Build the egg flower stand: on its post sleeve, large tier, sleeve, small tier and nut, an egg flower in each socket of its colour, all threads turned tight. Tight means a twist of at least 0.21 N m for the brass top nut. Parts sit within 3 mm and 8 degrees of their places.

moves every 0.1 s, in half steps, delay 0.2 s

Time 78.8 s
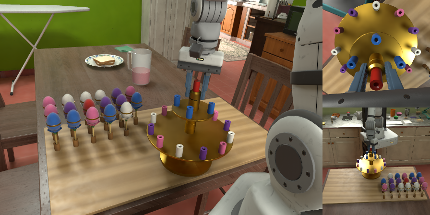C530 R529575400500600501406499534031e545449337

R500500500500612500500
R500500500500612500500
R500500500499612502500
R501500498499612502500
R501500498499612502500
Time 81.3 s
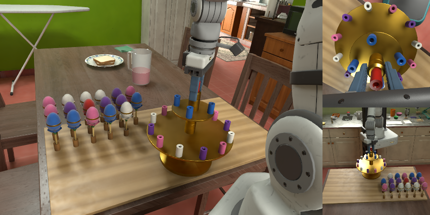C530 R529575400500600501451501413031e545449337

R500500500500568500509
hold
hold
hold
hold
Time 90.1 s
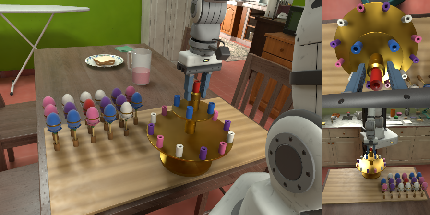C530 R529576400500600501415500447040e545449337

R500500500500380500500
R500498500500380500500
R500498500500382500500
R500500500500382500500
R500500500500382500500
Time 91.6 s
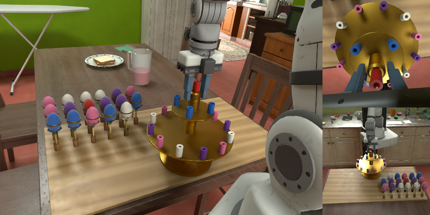C530 R529576400500600501587500548040e545449338

R500500500500500500487
hold
hold
hold
hold
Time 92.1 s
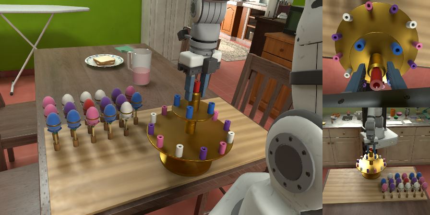C530 R529575400500600501580500560035e545449337

hold
R501500498500500500495
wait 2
R501500498500542500500
R501500498500586500500
R501500498500610500500
R501500498500612500500
R501500498500612500500
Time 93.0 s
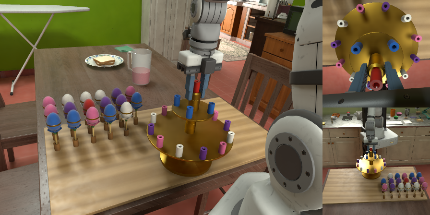C530 R529575400500600501593500536031e545449337

R501500498500612500500
R501500498500612500500
R501500498500612500500
R501500498500612500500
R500500500500612500500
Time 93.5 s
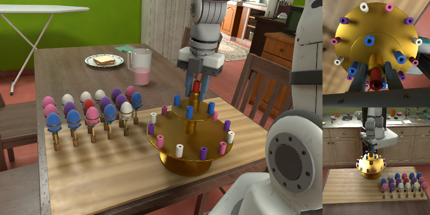C530 R529575400500600501582501443031e545449337

R500500500500614500500
R500500500499614502500
R500500500499612502500
R500500500500606500500
R500500500500570500500
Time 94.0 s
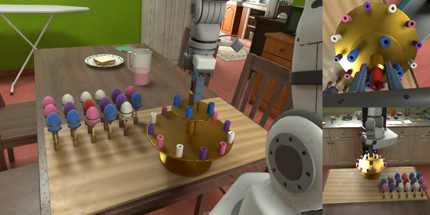C530 R529576400500600501499501400031e545449337

R500500500500530500500
hold
hold
R500500500500502500521
hold
hold
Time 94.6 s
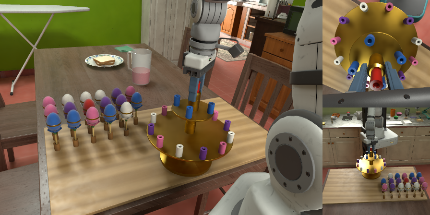C530 R529576400500600501452501412031e545449337

hold
hold
hold
hold
hold
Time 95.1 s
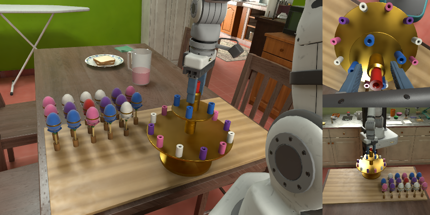C530 R529576400500600501451501413053e545449337

R500486500
R498472499
R490462504500498500500
R476466512
R451486525499494497500
R432508533497492497500
R438520531497492497500
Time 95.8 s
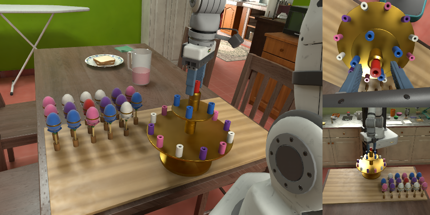C530 R527569401500600501452501413053e545448334

R451522523499494497500
R451524523501492498500
R436532530499490497500
R421542539498488495500
R413548542498486495500
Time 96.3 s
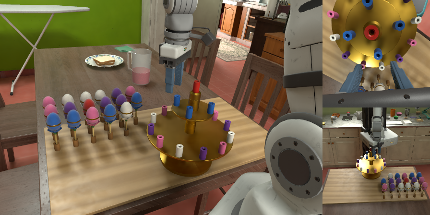C530 R512573408502600500457501410053e537453344

R412548542498486495500
R412548542498486495500
R413548542500488496500
R419546540500490496500
R438538529501494498500
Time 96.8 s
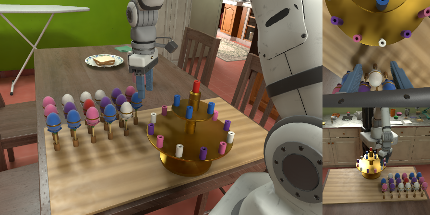C530 R491585418508600498468500405053e522465358

R463530517
R484516507
hold
hold
hold
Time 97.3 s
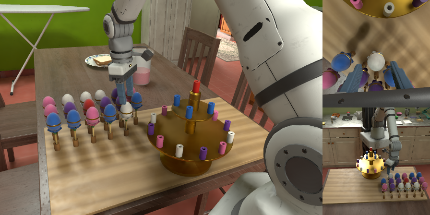C530 R477594425510599498473501404053e512476366

hold
R501514503
R502530505
R502550505498500499500
R501560503
R500554500
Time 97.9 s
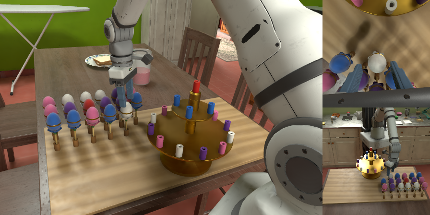C530 R477598425510600498473501404053e511478367

R500538500
R500518500
R500506500
hold
R501500498500500500483
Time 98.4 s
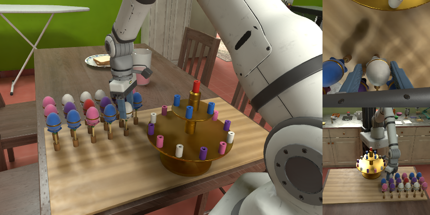C530 R477608426510599498473500404053e509484371

hold
hold
hold
hold
hold
hold
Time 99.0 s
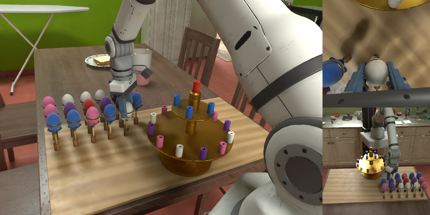C530 R477608425510599498473500404039e509484371

R502498501500500500496
hold
hold
R500500500
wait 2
R496488498
R494474500
R496446500
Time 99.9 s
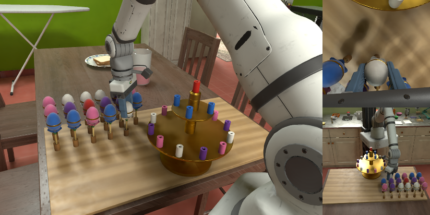C530 R477608426510599498473500404039e509484371

R499424502
R503400499500498500500
R505388498500496500500
R508380497500492500500
R515380495498490499500
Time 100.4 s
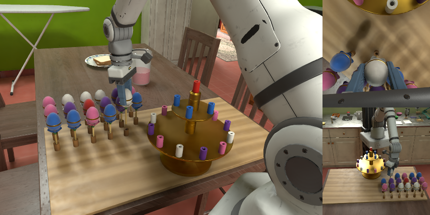C530 R477593426510599498473501404039e512477366

R522382494498488499500
R530386491500488500500
R544390488500486500500
R557400482500486500500
R566428482498488499500
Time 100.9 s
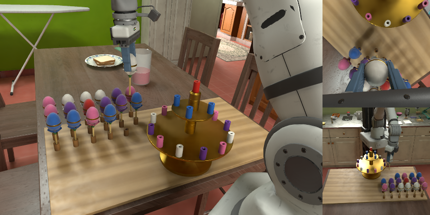C530 R481563424510600499482501402039e520463355

R569456481498490499500
R564478481498490499500
R562486480500492500500
R576488473501490498500
R596484466501488498500
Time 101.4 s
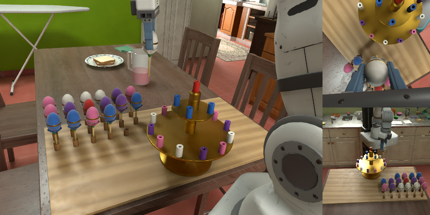C530 R497547420510600499492500400039e532454344

R608476458500486500500
R608472453500486500500
R600472450500486500500
R591472453499488497500
R572476461499490497500
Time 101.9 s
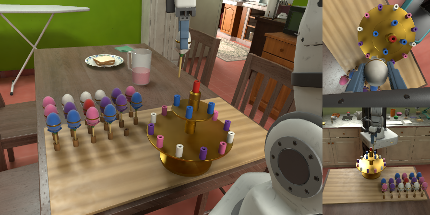C530 R520542411510600501503501400039e544447330

R555482471499492497500
R559490468500492500500
R575498459500490500500
R584526453500488500500
R578556457500486500500
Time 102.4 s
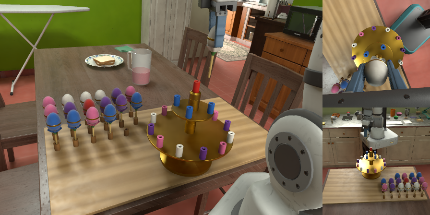C530 R539537401510599502512501401039e551443315

R559588468499488497500
R540604477499490497500
R523612486500492500500
R514606493500494500500
R508584497
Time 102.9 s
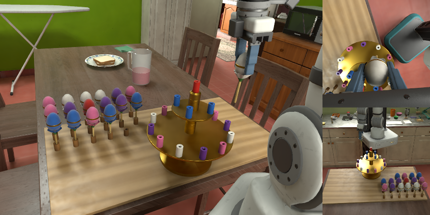C530 R556553391511599503522500402039e553443312

R503556499
R500526500
hold
hold
hold
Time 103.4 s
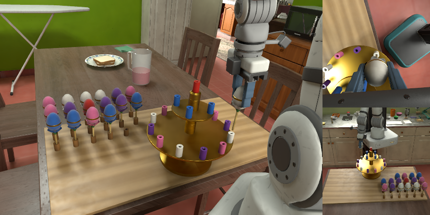C530 R558572390511599503525500403039e553445325

R498510499
R496520498502500501500
R496532498504500500500
R497536497505500498500
R499536497505500498500
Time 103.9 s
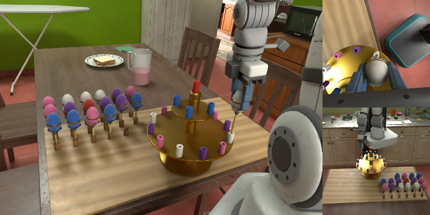C530 R557575390510599504525501403039e553445327

R499530497503500499513
R499516497
R499506497
hold
hold
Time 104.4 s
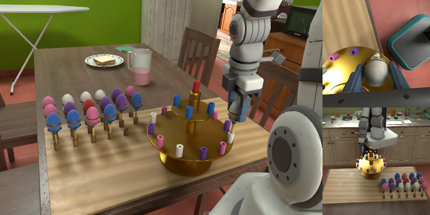C530 R557582390511599506525503403050e552447332

hold
R500476500
R500450500
R492420503
R480406507500504500500
R450414516500508500500
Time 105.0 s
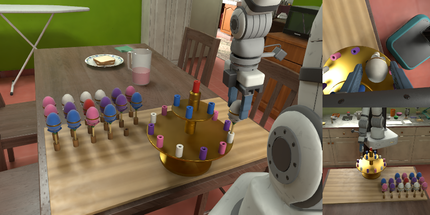C530 R557577390511599506525503403052e552446328

R423438525500510500500
R402474533499512502500
R392502538497514501500
R390518537497516501500
R387522538499516502500
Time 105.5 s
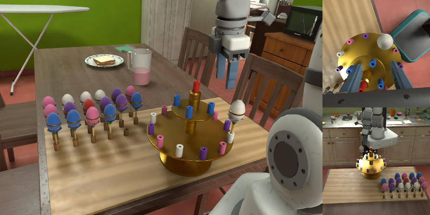C530 R543560394512599506518504402052e550444319

R389522534499516502500
R389522534499516502500
R387520533499516502500
R385518533499516502500
R386518531501516503500
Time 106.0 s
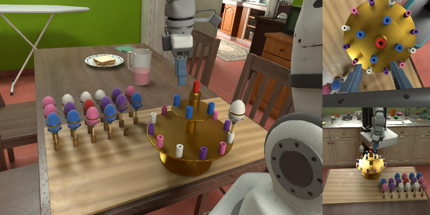C530 R515564403512599503505502400052e539449335

R386516529501516503500
R386514525499516502500
R388510521499516502500
R403506514499514502500
R421502509499512502500
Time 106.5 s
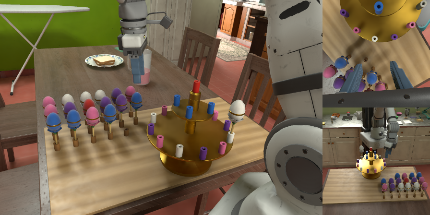C530 R485568411511599500490502400052e523458347

R432502502499510502500
R434510499502508501500
R429534499502510501500
R426562500499510502500
R441590502499508502500
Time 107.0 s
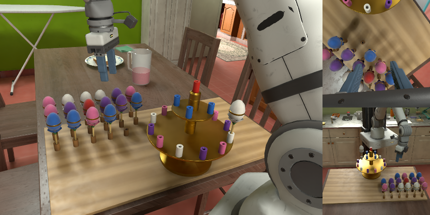C530 R464570412510599499480501402052e511466352

R462600502500506500500
R484582498
R494558498
R500528500
R502510501
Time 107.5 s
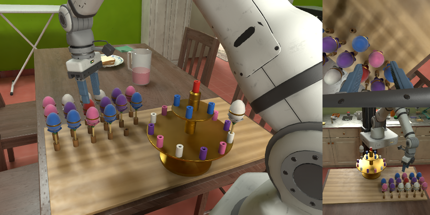C530 R452590412510599498473501404052e500479358

hold
hold
hold
hold
R500514500499502502500
R500530500
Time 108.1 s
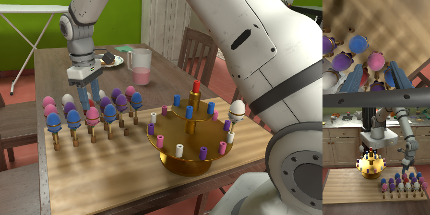C530 R452594412510599498474501404052e499481359

R500550500
R500560500
R500556500
R500538500
R500518500
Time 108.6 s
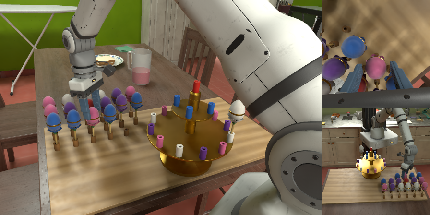C530 R452604412509600498473500404052e497485362

hold
hold
R500500500500500500483
hold
hold
hold
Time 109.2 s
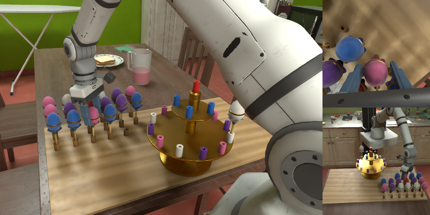C530 R452608412509600498473500404051e495488363

hold
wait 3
R496490500
R492476503
R493454501
R497434501
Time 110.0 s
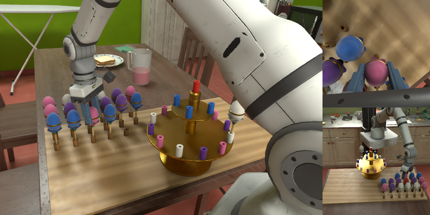C530 R451607413509600498473500404039e495488363

R501410498500498500500
R506394496500494500500
R523394486500490500500
R544404473500486500500
R568432456500482500500
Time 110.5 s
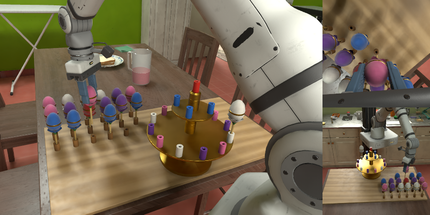C530 R451587412509600498475501403039e500479358

R583458445498480499500
R593478441498480499500
R598484441498482499500
R600488442500482500500
R601488444501480498500
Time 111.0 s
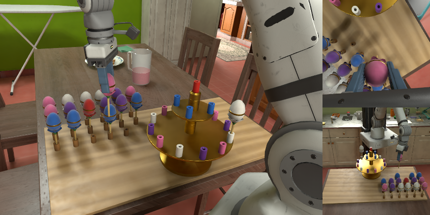C530 R470573400509600500491500400039e514461346

R601490449501480498500
R602490451498480499500
R605492455498480499500
R608492458500480500500
R610494463501480498500
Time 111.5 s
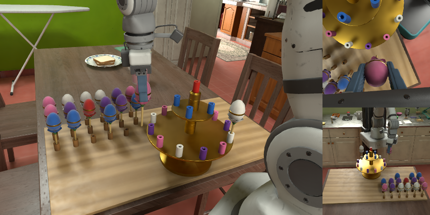C530 R496571387509600501509500400039e530450333

R611494468501480498500
R610496474499482497500
R612498481499482497500
R611500487501484498500
R607502492500488500500
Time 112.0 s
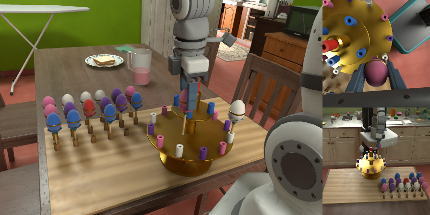C530 R524570378509600503525501403039e545444319

R588502497
R566502503501498498500
R542506504
R527510502
R514508503
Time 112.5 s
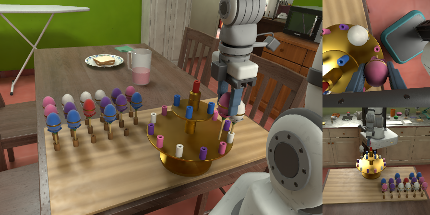C530 R546570377509600504533501406039e551443313

hold
hold
hold
R500510500
R501520503
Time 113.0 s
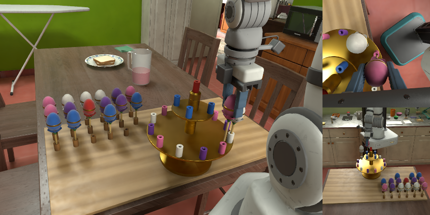C530 R549572377509599504533501405039e552443314

R500532500501500498500
R498536499
R497536497503498497500
R497530497503500499514
R499518497
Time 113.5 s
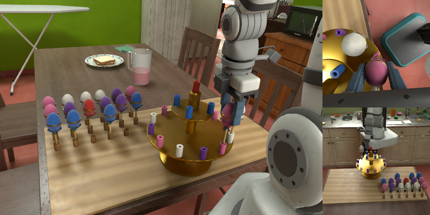C530 R549578377510599505533501406039e551444320

R499506497500500500500
hold
hold
hold
R502478501
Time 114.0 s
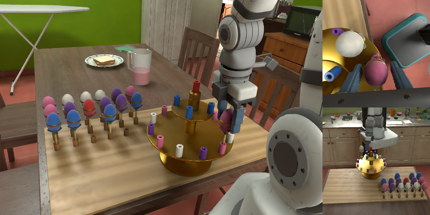C530 R548582377511599506533502406053e550445324

R500450500
R494418504500496500500
R485402511500492500500
R467412528500488500500
R452436539500484500500
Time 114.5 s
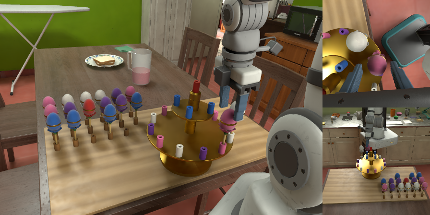C530 R548570378511599506535502406053e551443314

R450470542498484499500
R454494537497486501500
R445506544499484502500
R429510557499478502500
R415512569500474500500
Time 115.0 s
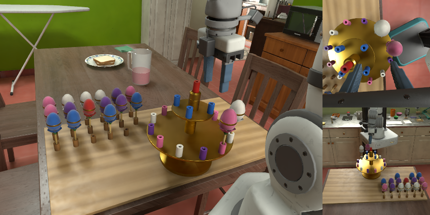C530 R536559386510599507546501411053e551443311

R409514573500472500500
R407510574500472500500
R407510574499472502500
R407510574499472502500
R410508571501472503500
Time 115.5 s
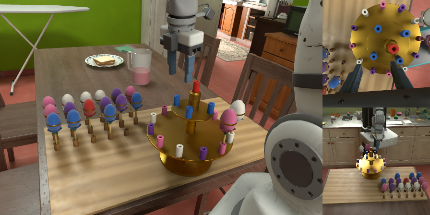C530 R514562404509599508565501424053e542447329

R424506558502476501500
R442504546502482501500
R448504541499484502500
R442508547499482502500
R427522557500478500500
